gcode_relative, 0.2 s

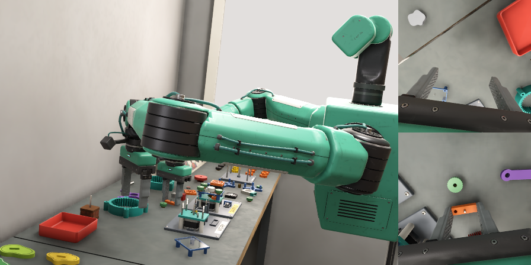R 596 -234 12, -1 0 -100, 94 -35 -1, 42. L 578 162 128, 0 0 -100, 74 -67 0, 90. Base. Camera 156 1282 493, 23 -96 -15, -96 -25 10

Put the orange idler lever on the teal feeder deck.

T1 G91 G1 X-2.2 Y3.0 Z32.2 A0.0 B0.1 C-1.3 S38.2
